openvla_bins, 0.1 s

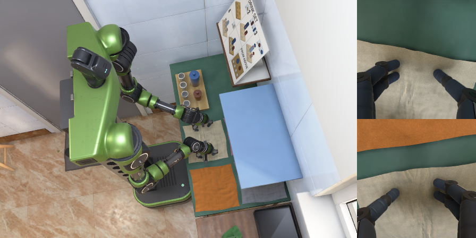R 173 216 1855, 13 38 91, -99 11 10, 57, tips 0 -38 145, 12 36 147, -12 37 146. L 152 50 1927, 13 38 92, 97 -24 -3, 57, tips 0 38 146, 12 -36 147, -12 -36 147. Base. Camera 1825, -13 -38 -91

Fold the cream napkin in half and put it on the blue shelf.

128 128 128 128 128 128 126 128 126 128 128 130 128 128 130 128 128 128 128 128 128 128 126 128 129 128 128 126 128 128 126 128 128 128 128
